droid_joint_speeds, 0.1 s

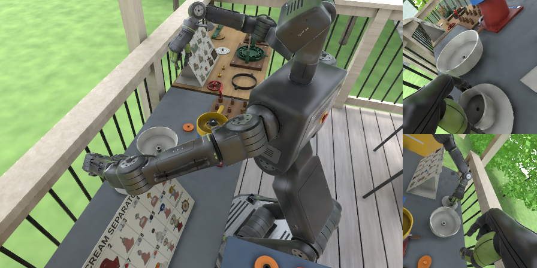R joints 93 23 -75 72 110 -75 -35, 537 -17 396, -1 3 -100, 10 99 3, 13, tips 15 27 124, 15 66 125, 6 44 74, -10 40 66, -21 39 59. L joints 64 54 -93 52 136 -60 -98, 494 390 57, -1 0 -100, -27 96 0, 90, tips 15 6 124, 24 -99 126, 7 -99 126, -10 -40 66, -22 -39 59. Torso joints 447. Base. Camera -175 636 964, 47 -51 -72, -74 -67 -1

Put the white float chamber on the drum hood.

[0.00, 0.00, 0.00, -0.01, 0.00, 0.00, 0.00, 0.86, 0.000, 0.000, 0.000, 0.000, 0.000, 0.000, 0.000, 0.000, 0.000, 0.000, 0.000, 0.000, 0.000, 0.000, 0.000, -0.04, -0.05, 0.02, -0.09, 0.01, -0.01, -0.04, 0.07, 0.000, 0.000, 0.000, 0.000, 0.000, 0.000, 0.000, 0.000, 0.000, 0.000, 0.000, 0.000, 0.000, 0.000, 0.000, 0.000, 0.000, 0.000, 0.00]
